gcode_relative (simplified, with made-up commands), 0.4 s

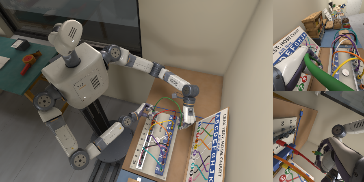R 406 232 163, 71 64 -27, -67 74 0, 2, tips 17 35 105, 21 57 108, 7 46 62, -10 43 56, -22 42 50. L 594 234 204, -14 -36 -92, -83 55 -9, 2, tips 14 -33 124, 16 -57 125, 7 -45 63, -10 -43 56, -22 -42 51. Base. Camera 781 -212 1203, -45 37 -81, 72 69 -8

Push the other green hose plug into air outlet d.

T1 G91 G1 X-1.6 Y1.2 Z-12.4 A0.0 B0.2 C-8.1 S0.0
T2 G91 G1 X-2.7 Y-0.3 Z-9.8 A0.0 B0.0 C-10.1 S0.5
